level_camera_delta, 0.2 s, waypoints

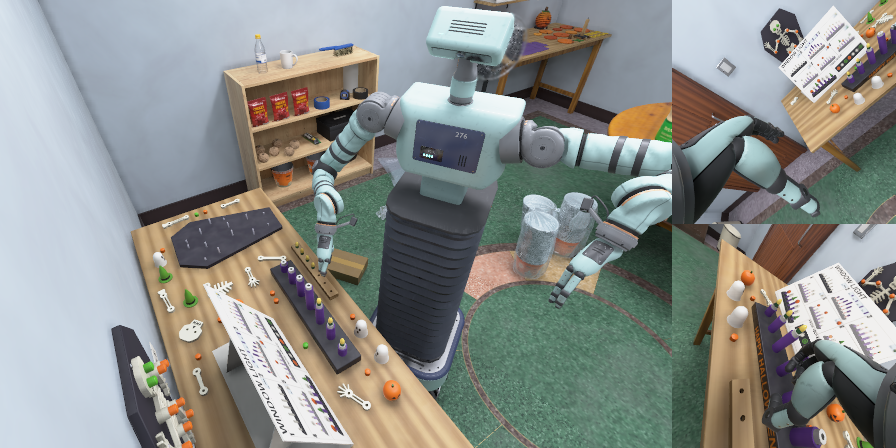R -43 847 781, 0 100 0, -23 0 -97, 21, tips 13 16 91, 14 62 91, 5 36 62. L 452 585 482, 0 100 0, 80 0 60, 81, tips 13 10 103, 18 -89 104, 3 -90 105. Base. Camera 957, -1 65 76, 100 2 0

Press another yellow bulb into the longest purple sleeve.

R474519539501500500496t500501499i500498500m500500499 L499500500 B500500500
